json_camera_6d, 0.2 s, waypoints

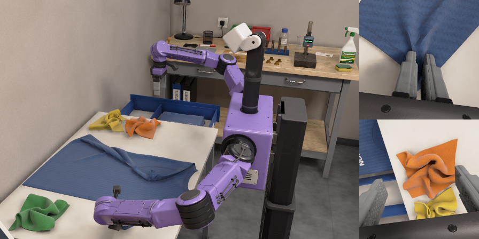R -101 -158 1989, -2 89 46, -27 44 -86, 94. L -202 377 1429, 16 40 90, 96 14 -23, 12. Base. Camera 1159, 2 -89 -46
{"right": {"position": [-0.101, -0.158, 1.989], "rotation": [0.964, 0.137, -0.230, -0.267, 0.440, -0.857], "gripper": 0.094}, "left": {"position": [-0.202, 0.377, 1.429], "rotation": [0.223, -0.906, 0.361, 0.962, 0.145, -0.232], "gripper": 0.012}, "base": [0.000, 0.000, 0.000]}

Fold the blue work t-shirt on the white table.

{"right": {"position": [-0.101, -0.158, 1.989], "rotation": [0.964, 0.138, -0.229, -0.266, 0.441, -0.857], "gripper": 0.094}, "left": {"position": [-0.202, 0.380, 1.430], "rotation": [0.217, -0.906, 0.362, 0.962, 0.137, -0.235], "gripper": 0.005}, "base": [0.000, 0.000, 0.001]}
